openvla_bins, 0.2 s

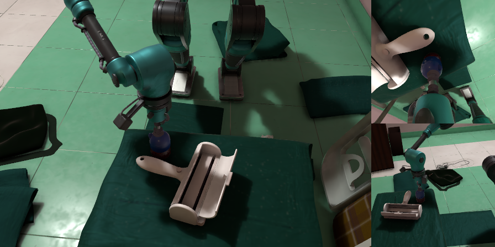R -60 24 760, 1 72 69, -90 -29 31, 0. Camera 844, 1 -72 -70

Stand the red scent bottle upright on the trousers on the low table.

128 128 128 128 128 128 255
